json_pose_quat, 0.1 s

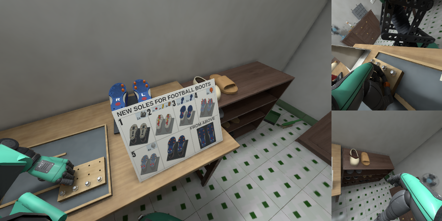R 480 -335 551, 0 0 -100, 100 0 0, 96, tips 15 -12 123, 21 106 124, 4 106 125, -13 107 122, -28 104 102. L 136 461 23, 0 1 -100, -20 98 1, 4, tips 18 -33 105, 19 -60 107, 6 -44 71, -10 -40 64, -21 -39 57. Base. Head 20 39. Camera 127 29 556, 66 27 -70, 34 -94 -4
{"right": {"position": [0.480, -0.335, 0.551], "rotation": [0.002, -0.706, -0.708, 0.001], "gripper": 0.096, "thumb": [0.015, -0.012, 0.123], "index": [0.021, 0.106, 0.124], "middle": [0.004, 0.106, 0.125], "ring": [-0.013, 0.107, 0.122], "little": [-0.028, 0.104, 0.102]}, "left": {"position": [0.136, 0.461, 0.023], "rotation": [0.001, 0.099, -0.995, -0.003], "gripper": 0.004, "thumb": [0.018, -0.033, 0.105], "index": [0.019, -0.060, 0.107], "middle": [0.006, -0.044, 0.071], "ring": [-0.010, -0.040, 0.064], "little": [-0.021, -0.039, 0.057]}, "base": [0.000, 0.000, 0.000], "head": [0.349, 0.681]}

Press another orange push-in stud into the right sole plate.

{"left": {"position": [0.136, 0.461, 0.032], "gripper": 0.000, "thumb": [0.018, -0.037, 0.104], "index": [0.020, -0.054, 0.105], "middle": [0.006, -0.044, 0.068], "ring": [-0.010, -0.040, 0.061], "little": [-0.020, -0.040, 0.055]}}
